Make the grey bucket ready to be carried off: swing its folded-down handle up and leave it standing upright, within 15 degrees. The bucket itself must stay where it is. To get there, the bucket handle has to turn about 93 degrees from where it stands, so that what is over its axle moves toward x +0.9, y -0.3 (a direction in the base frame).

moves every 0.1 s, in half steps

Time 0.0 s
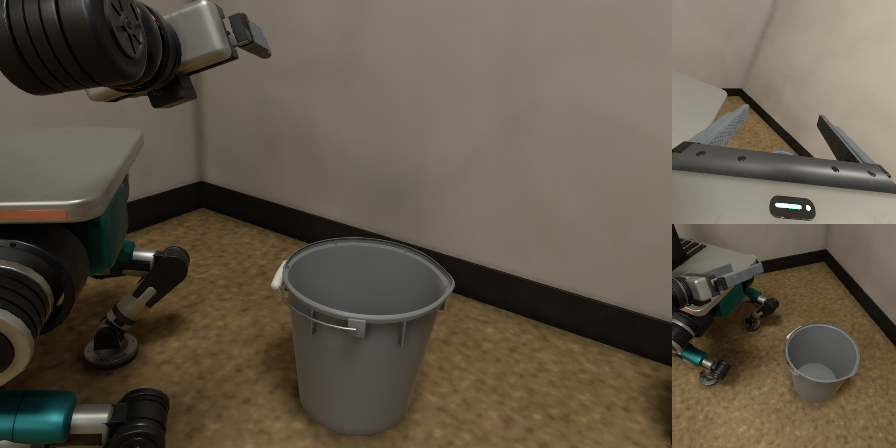C523 R465518400506515599593463500128e436422334

hold
R501506506497498498500
R499516514489496494500
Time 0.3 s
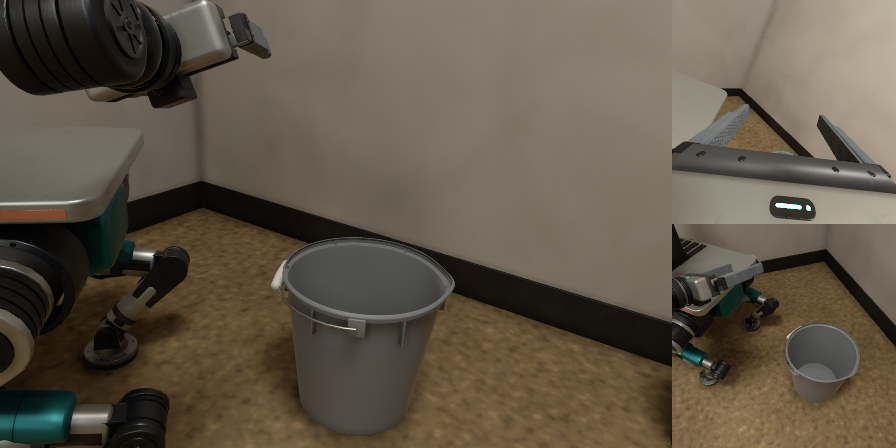C523 R465518400506515599593463500128e436422334

R498532529480492487500
R498548542471488482500
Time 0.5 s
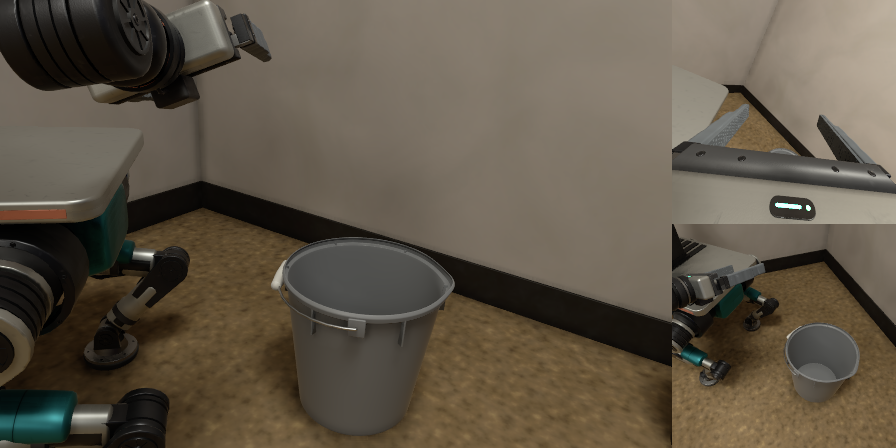C523 R464520401505519598592461503128e437421335

R500560551463484479500
R501566554460482476500
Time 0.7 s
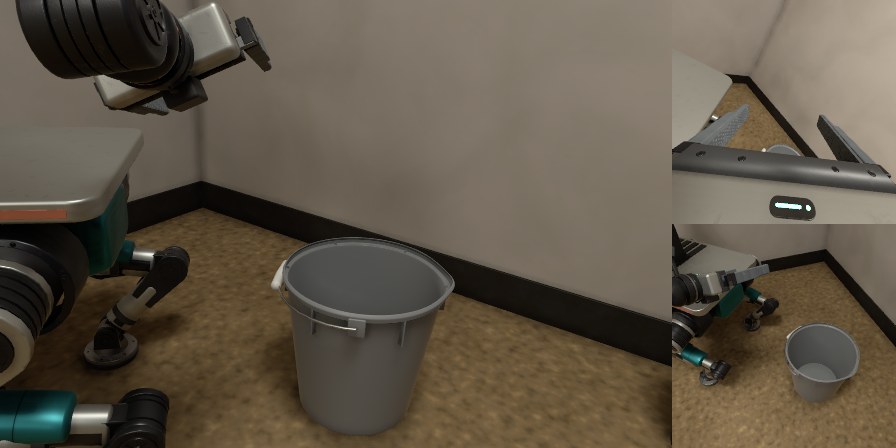C523 R464525405503528596589456510128e439420337

R501566554459482475500
R499568553459482475500
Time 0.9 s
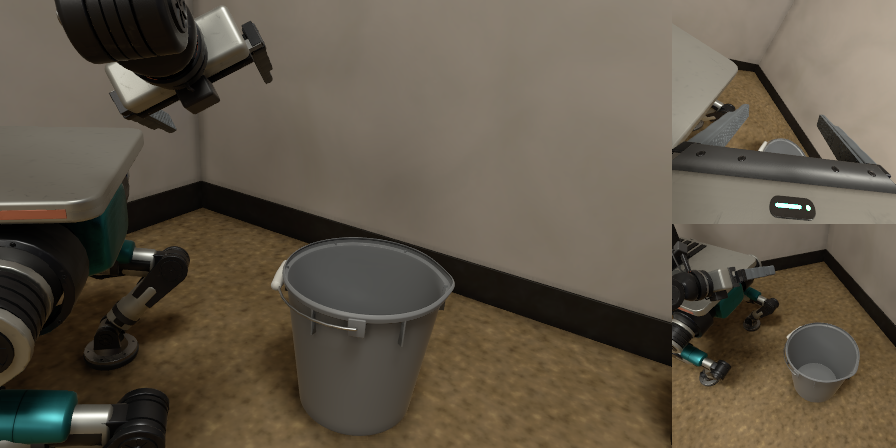C523 R464530410500538592585452520128e442417341

R500566551459484475500
R502568552459484475500
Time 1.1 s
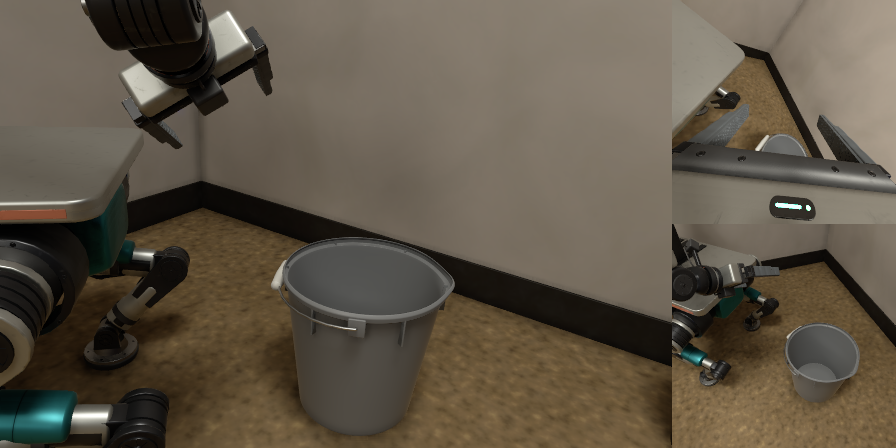C523 R464535414499549587580448530128e444416344

R503568551459482475500
R504568549457482477500
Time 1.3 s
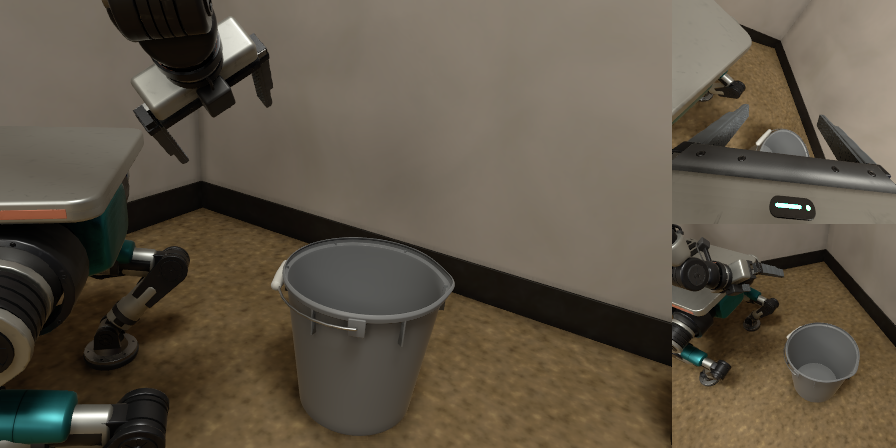C523 R465541419499558581575447539128e447414348

R506568548457482477500
R507568546459484475500
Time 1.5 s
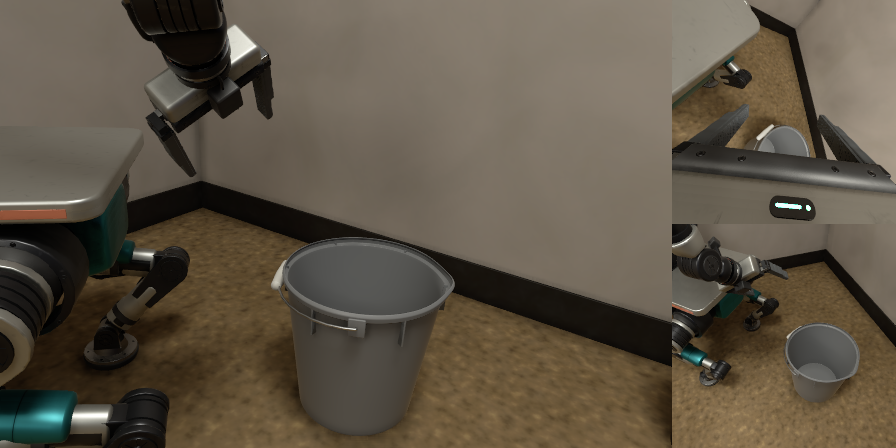C523 R465547423499567574569447549128e449414351

R506568543459484475500
R508568542459484475500
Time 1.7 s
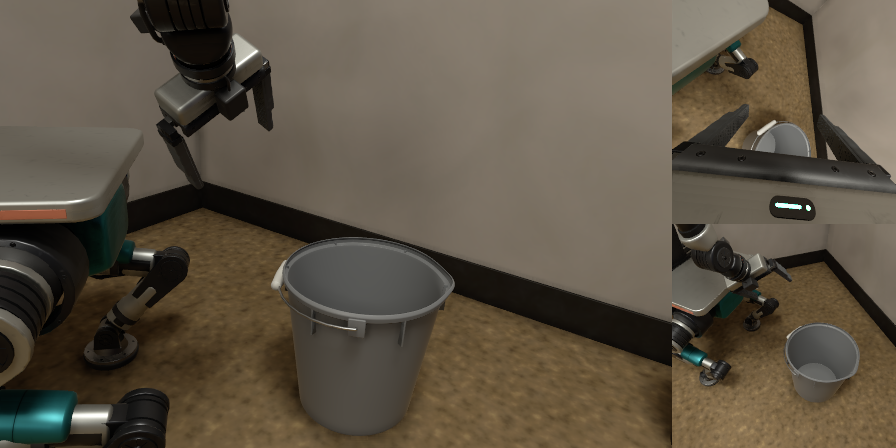C523 R466552426501575566563448558128e450416353

R508570542459482475500
R509570540459482475500
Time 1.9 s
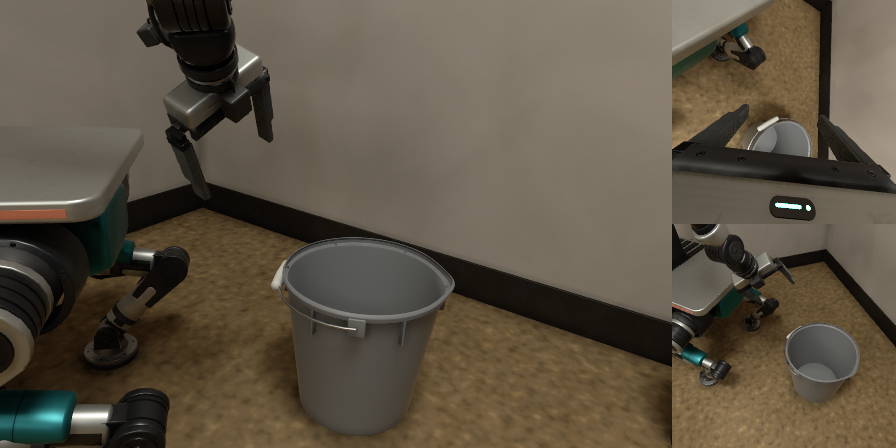C523 R466558430504582557556451567128e450420354

R511570537459482475500
R516568535457484474500
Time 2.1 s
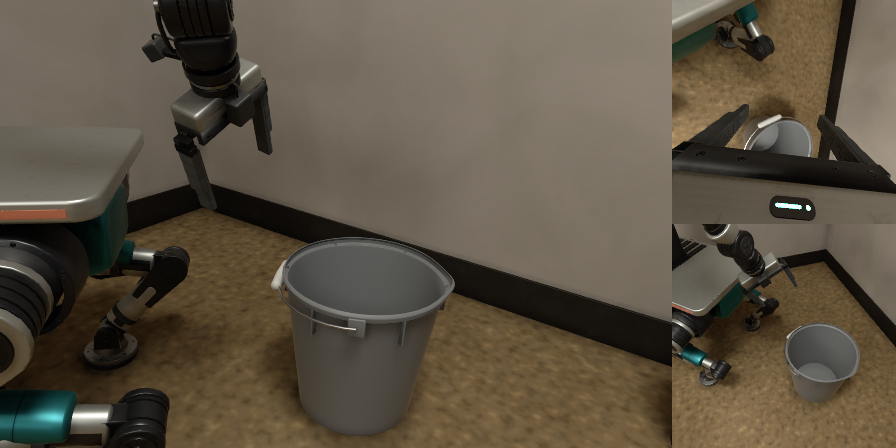C523 R467564433506588548549456575128e450427353

R520568533457484474500
R521568532458484472500
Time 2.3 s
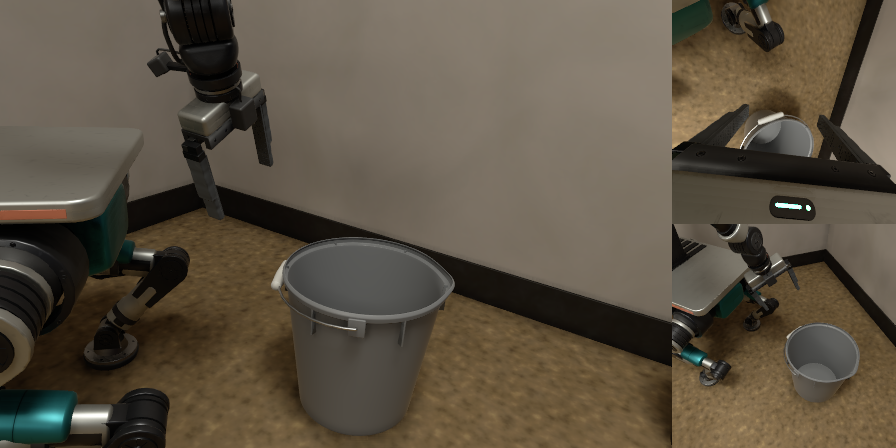C523 R468569436511592537542462582128e450435355

R522568530460484473500e519580579
R522570527460484473500e520576595
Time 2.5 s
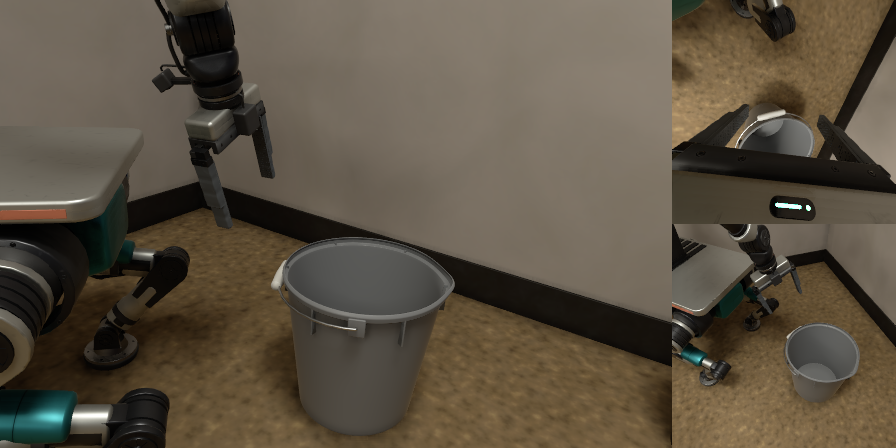C523 R470575439516595527535469588128e452442361

R523572526459484475500e520568607
R525572520459484475500
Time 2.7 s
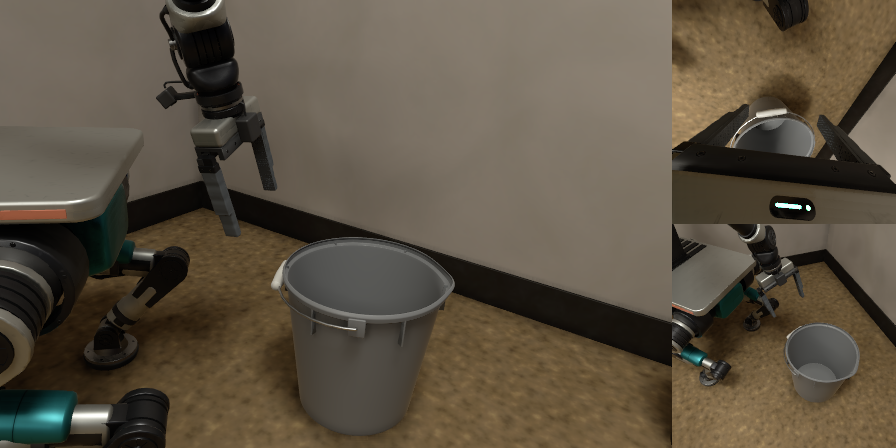C523 R471581441522596518529476593128e453447369

R526568515461484475500
R525562507465486477500
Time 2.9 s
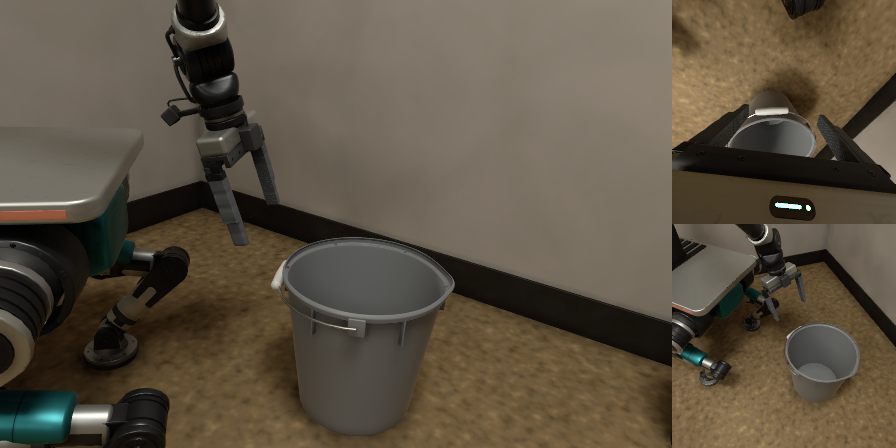C523 R474586442528596508524485596128e455452379

R522554502469488481500e501536605
R518542499475490483500e500522594
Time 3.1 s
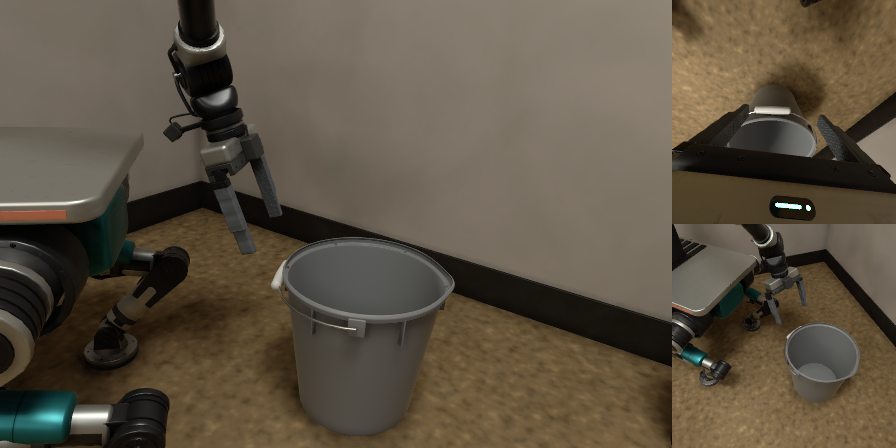C523 R475591443533594500519493598128e455456387

R516528500483492489500e500510571
R508518499491496493500
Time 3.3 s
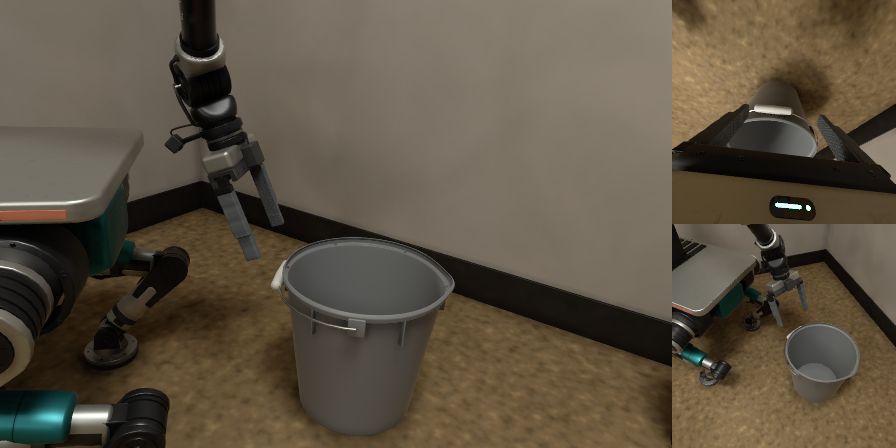C523 R477594443537593496517498599128e455457394

R506510499495498496500
hold
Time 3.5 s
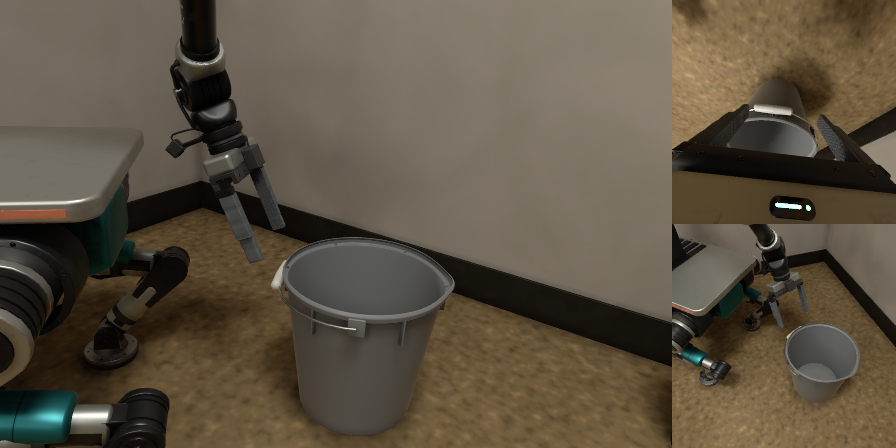C523 R477595443538592494516500599128e454458396

hold
hold
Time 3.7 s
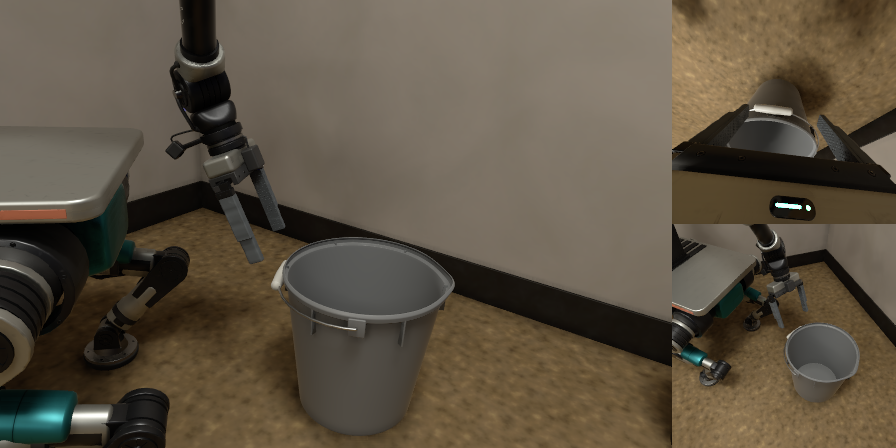C523 R477595443539592494516500599128e454458397

R499502482
R499510463500498500500
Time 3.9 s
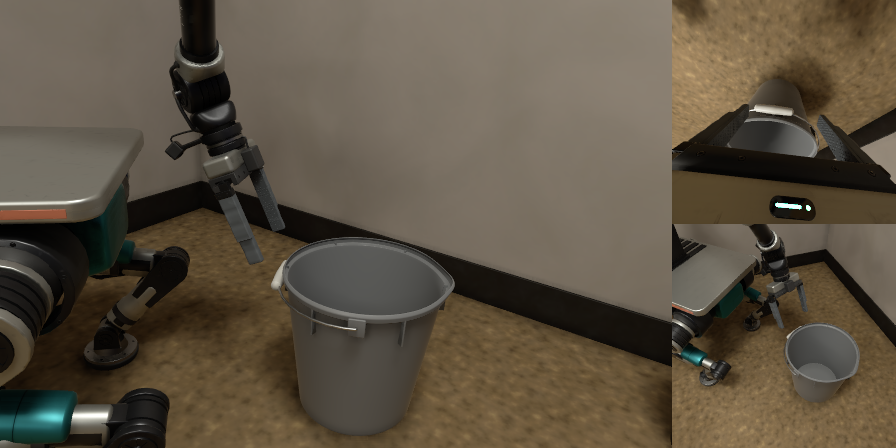C523 R477596441539592494516500599128e454458396

R508534458499496502500
R518556468499496502482e491522518
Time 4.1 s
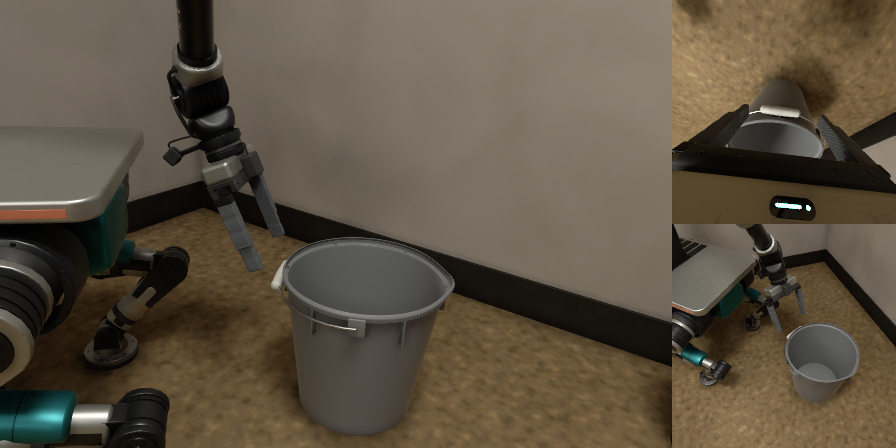C523 R478598438539592494514500599126e454458394

R522564482e487530536
R522556492e487526546
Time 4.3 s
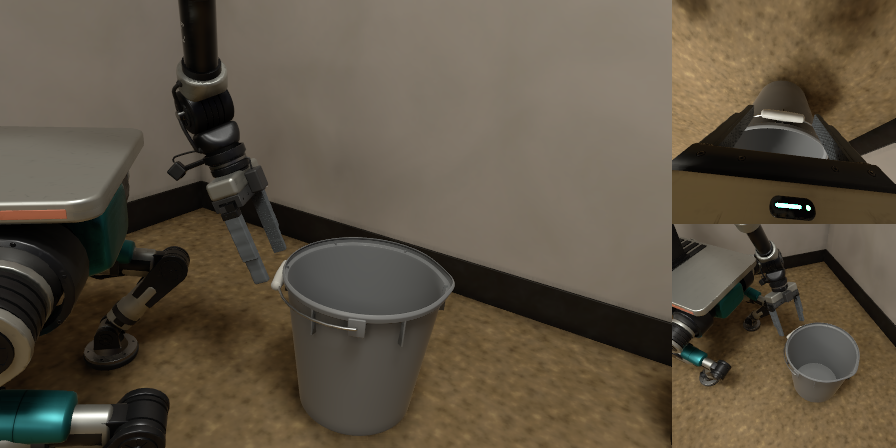C523 R480604436538592494514500599110e453460397

R517542495e490518538
R512528497e492510532
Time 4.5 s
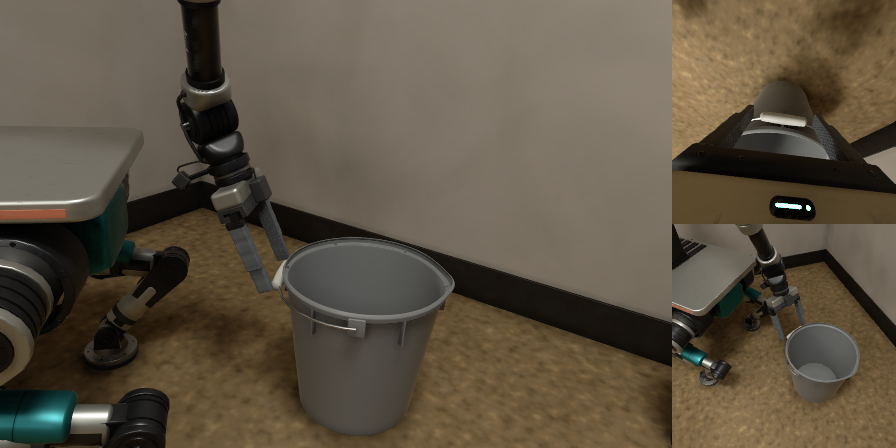C523 R481607436538592494514500599110e452462400

R507516501e497506520
Re499502512
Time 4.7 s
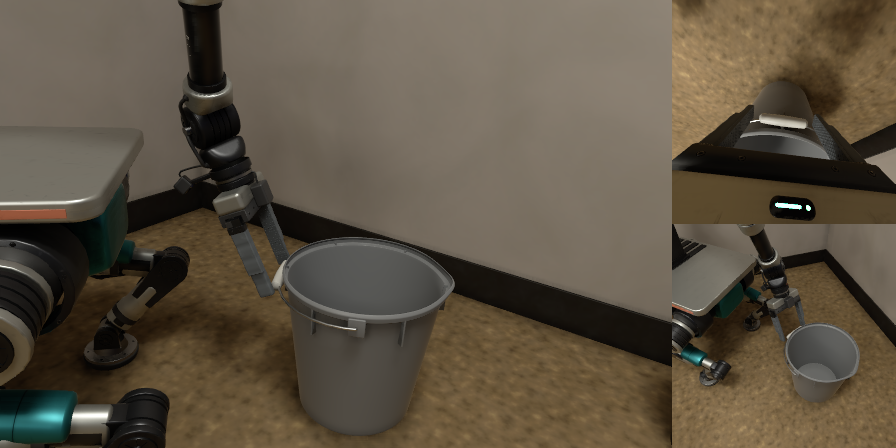C523 R482608436538592494514500599110e452463402

hold
R501500498500500500476
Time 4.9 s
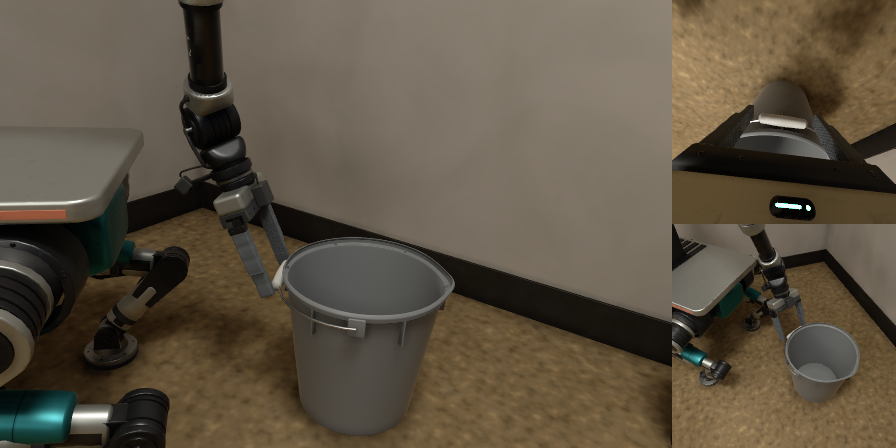C523 R482609436538592494514500599110e452463403

hold
hold
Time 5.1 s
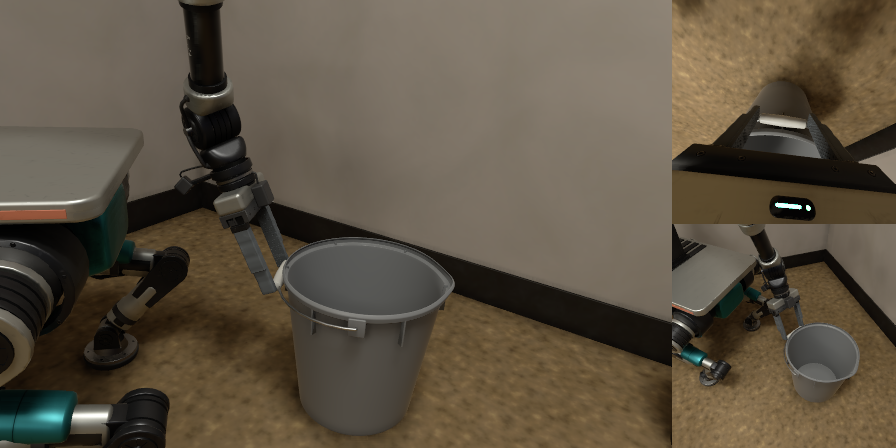C523 R482608436538592494514500599090e452463403

R500500500500500500494
hold
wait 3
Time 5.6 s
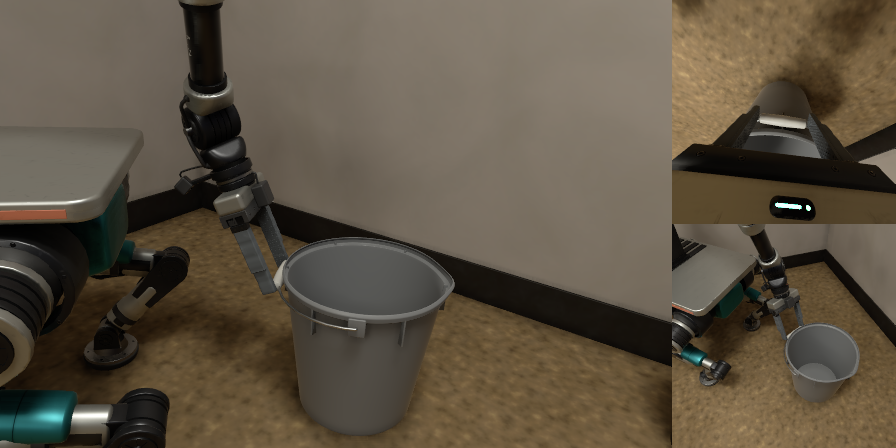C523 R482608436538592494514500599090e452463403

R500486500500500497500
R500470500
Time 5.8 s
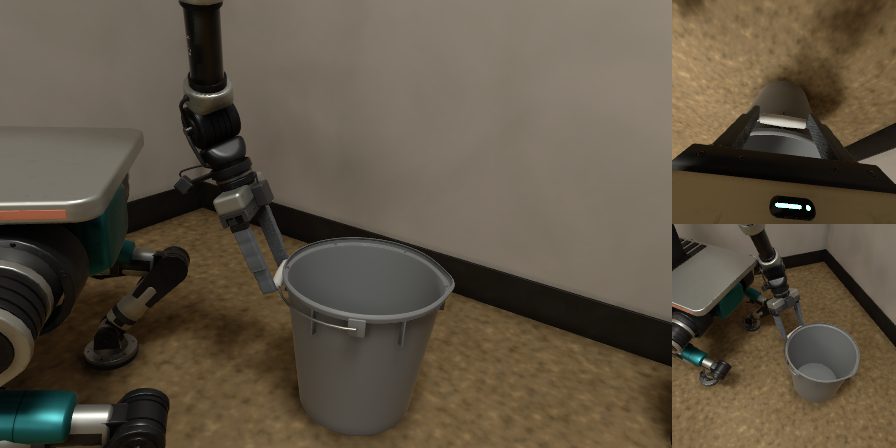C523 R482608436539592494514500599090e452463403

R503446500501500496500
R507430498501500496500
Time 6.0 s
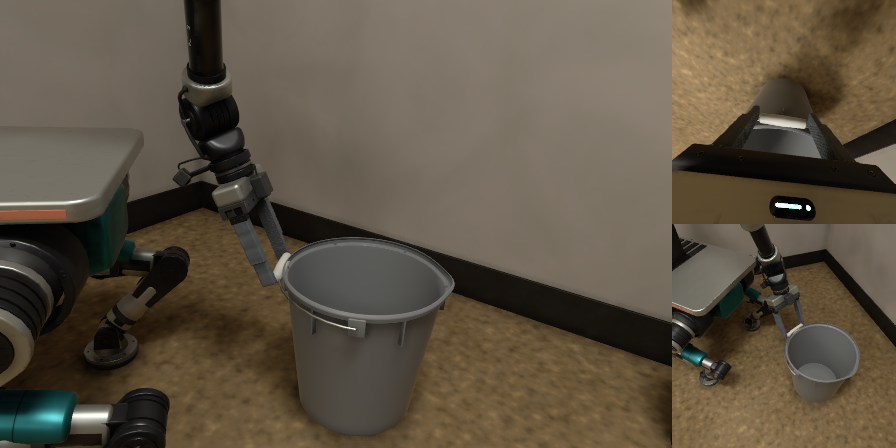C523 R482605436539592494514500599090e453460402

R517416498
R528408497501500496500e527422478
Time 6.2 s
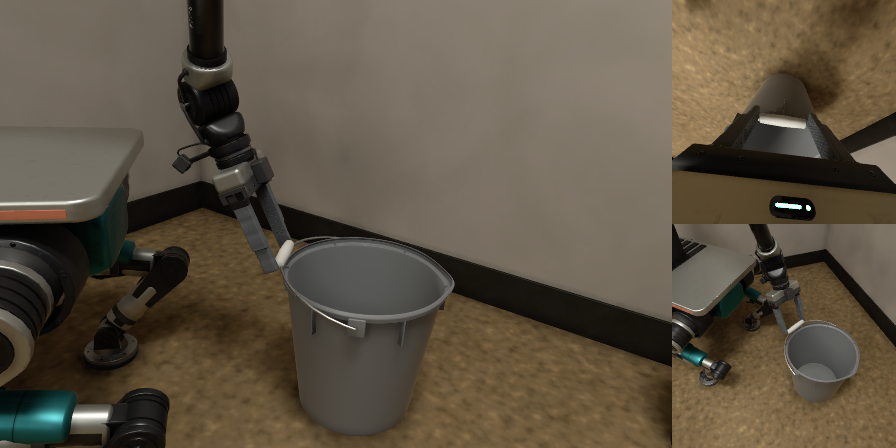C523 R483596436540591494514500599090e455454401

R539406495498500496500e525420479
R549410493499500494500e521424481
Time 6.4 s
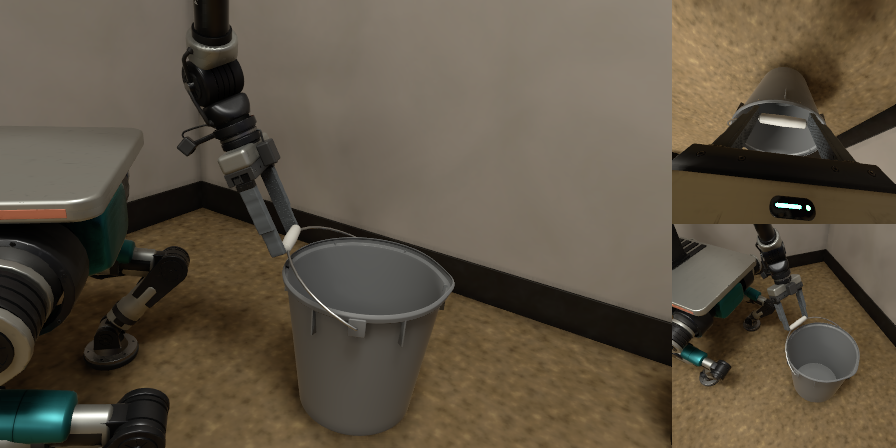C523 R487589435541591494513500599090e458448399

R560418492e517428485
R569424491499500494500
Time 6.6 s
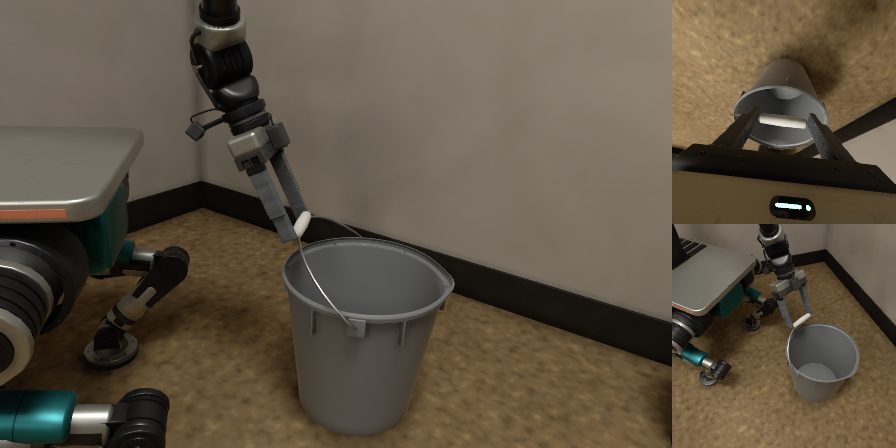C523 R491582435543590494514500599090e459442398

R577432490
R583442489499500494500
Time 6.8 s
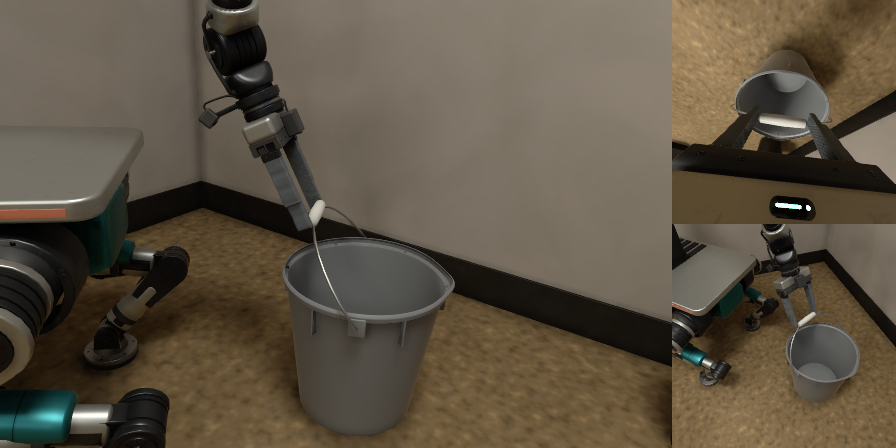C523 R497577434544590494514500599090e460436397

R588452488
R588464488499498494500
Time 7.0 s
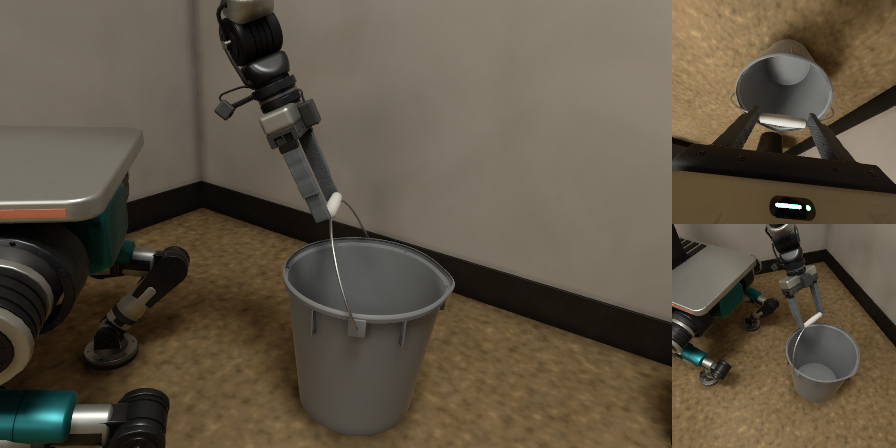C523 R505573433545589494514500599090e461432397

R583476489e502490501
R570486492
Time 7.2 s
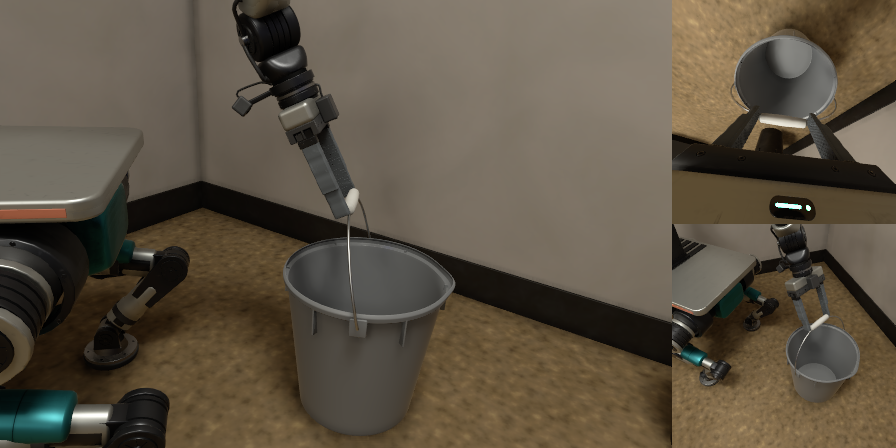C523 R511571432546589494513500599090e461431398

R555492492500500497500
R542496495
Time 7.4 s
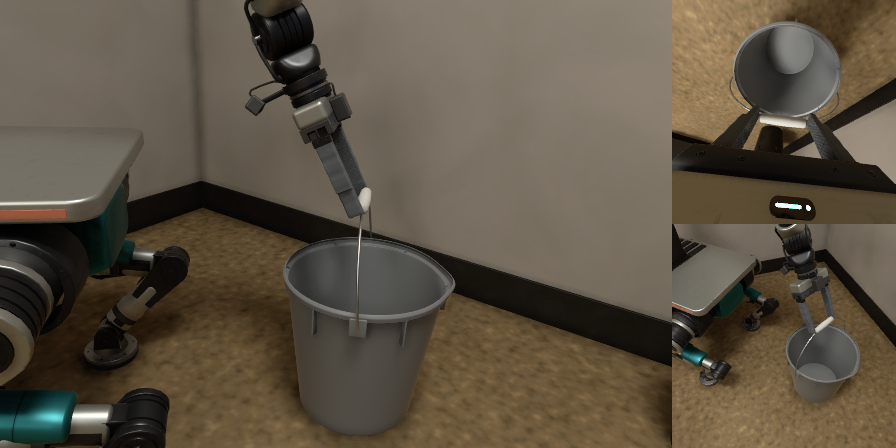C523 R516570431546589494513500599090e461431398

R525498497500500497500
hold
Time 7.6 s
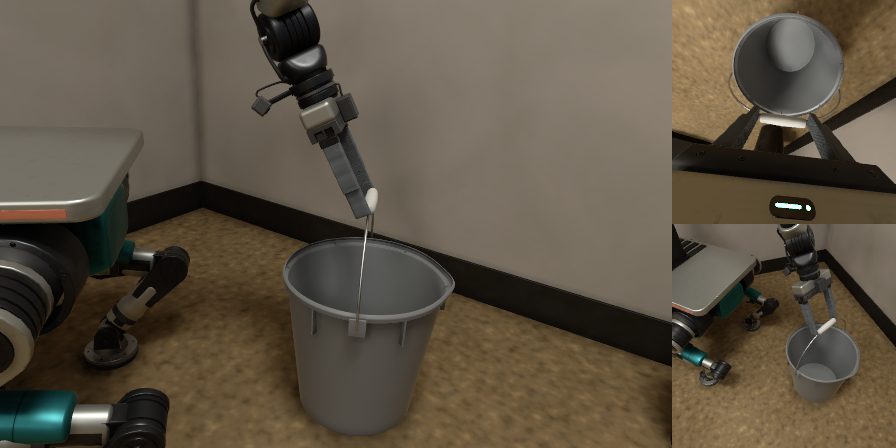C523 R518570431546588494513500599090e461431398

hold
hold
hold
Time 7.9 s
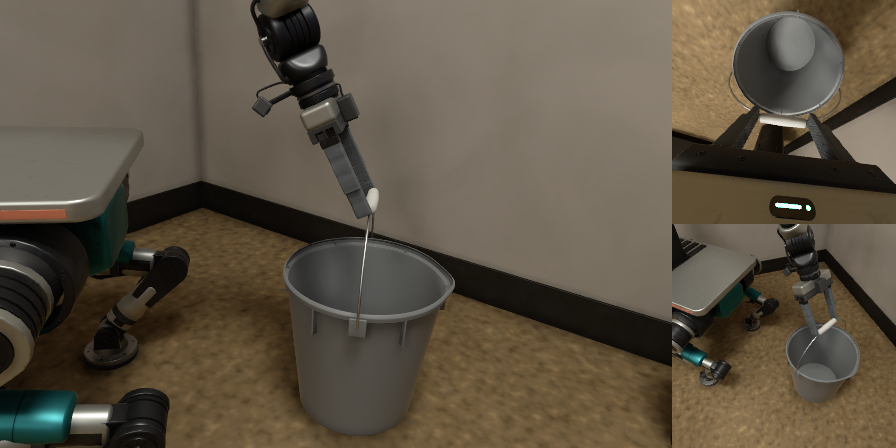C523 R518570431547588494513500599090e461431398

R494500501
R489500501
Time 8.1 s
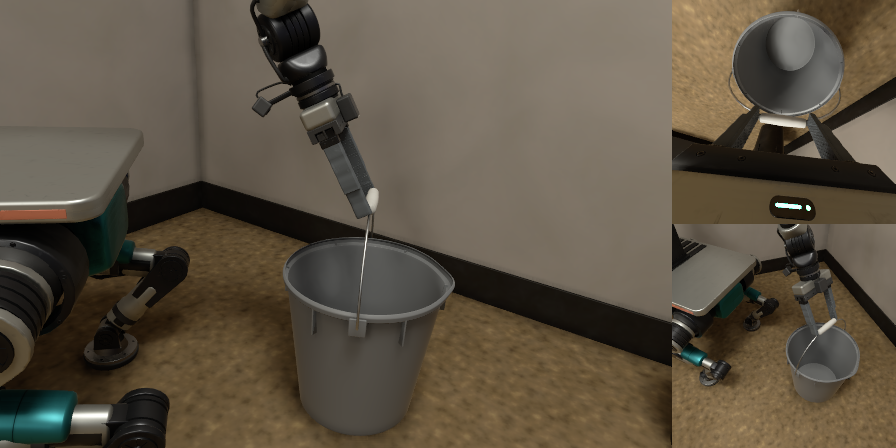C523 R518570431547588494513500599090e461431398

R485500503
R485500503
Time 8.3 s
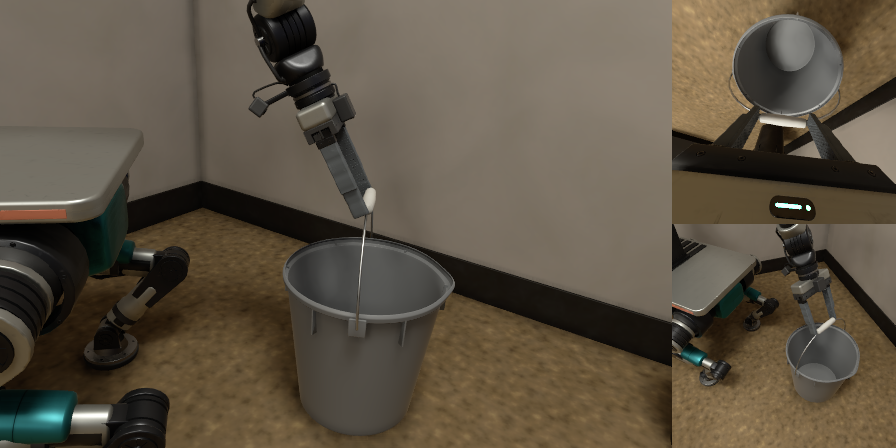C523 R516570431547588494513500599090e461431398

hold
hold
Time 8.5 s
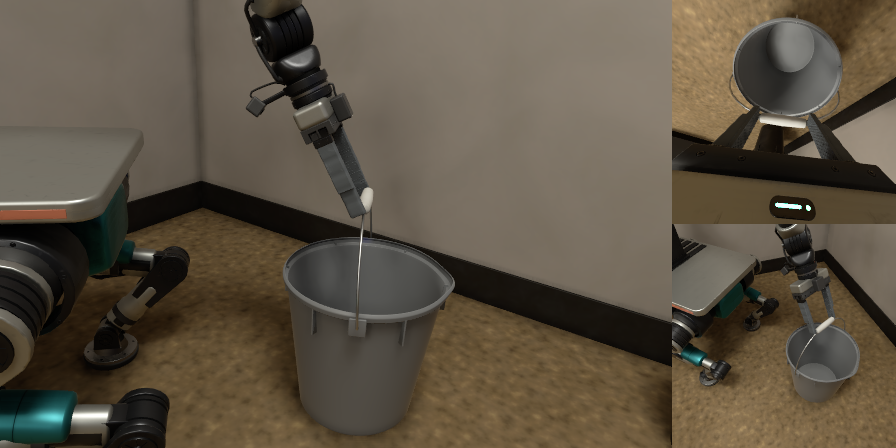C523 R516570431547588494513500599090e461431398

hold
hold
R500500500500500500520
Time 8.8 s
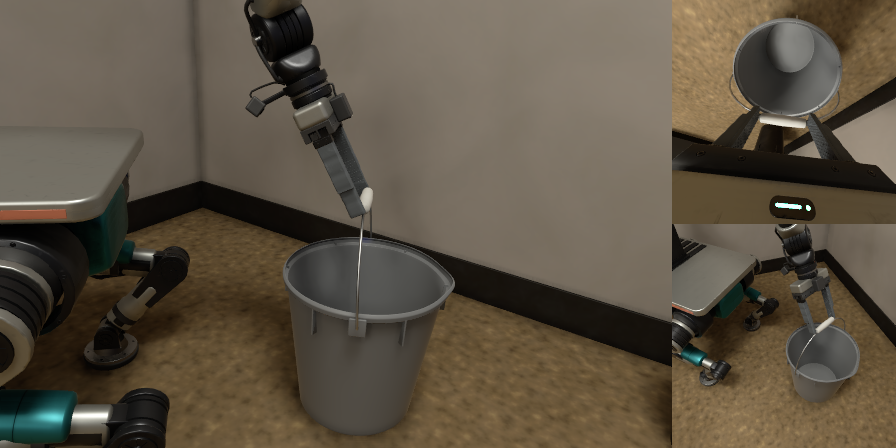C523 R516570431547588494513500599090e461431398

hold
hold
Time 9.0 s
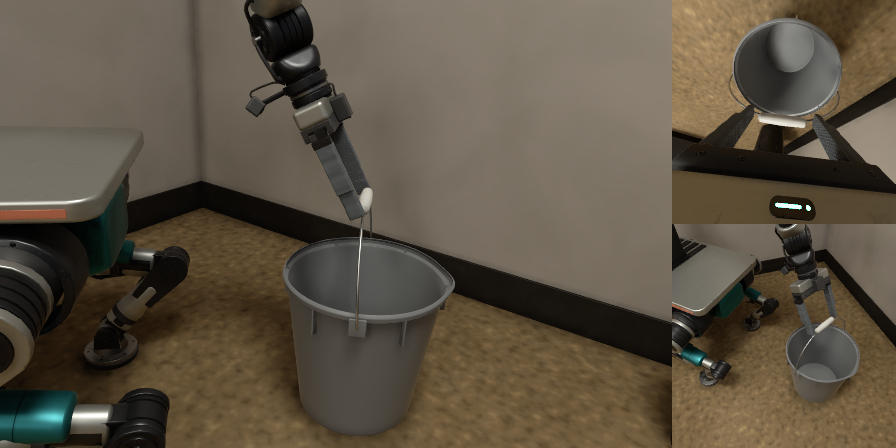C523 R516570432547588494513500599110e461431398

hold
R496492499500500500518
